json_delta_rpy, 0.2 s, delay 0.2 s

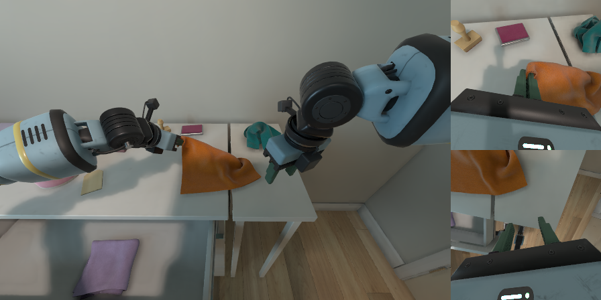R 473 -131 939, 14 6 -99, 40 -92 0, 50. L 653 158 891, 64 -32 -70, -44 -90 0, 3. Base. Head 0 42. Camera 221 0 1244, 74 0 -67, 0 -100 0

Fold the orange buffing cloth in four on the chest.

{"right": {"position": {"x": 0.4, "y": 6.3, "z": -0.9}, "rotation": {"roll": -0.6, "pitch": 0.7, "yaw": -0.1}}, "left": {"position": {"x": 9.6, "y": 4.8, "z": -5.7}, "rotation": {"roll": 0.5, "pitch": 0.2, "yaw": 0.4}}}
